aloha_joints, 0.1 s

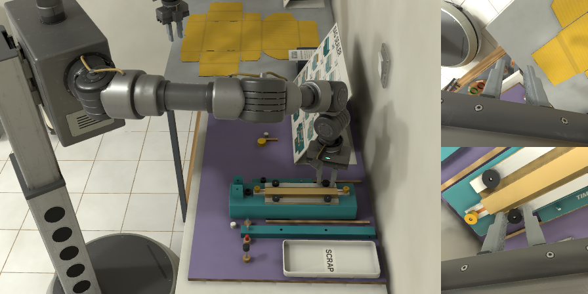R joints 97 45 -126 69 -63 15 -106, 576 -488 896, 0 0 -100, -68 74 0, 26. L joints -59 143 39 107 -54 14 71, 510 340 985, 0 0 -100, 99 11 0, 28. Torso joints 770. Base. Camera -154 -1331 1973, 33 68 -65, 88 -48 -6
[-1.038, 2.498, 0.683, 1.871, -0.937, 0.247, 1.231, 0.26, 1.698, 0.782, -2.196, 1.204, -1.094, 0.270, -1.856, 0.23, 0.770, 0.000, 0.000, 0.000]

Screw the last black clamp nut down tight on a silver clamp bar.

[-1.039, 2.498, 0.683, 1.871, -0.937, 0.247, 1.232, 0.26, 1.700, 0.782, -2.201, 1.204, -1.090, 0.272, -1.879, 0.00, 0.770, 0.000, 0.000, 0.000]
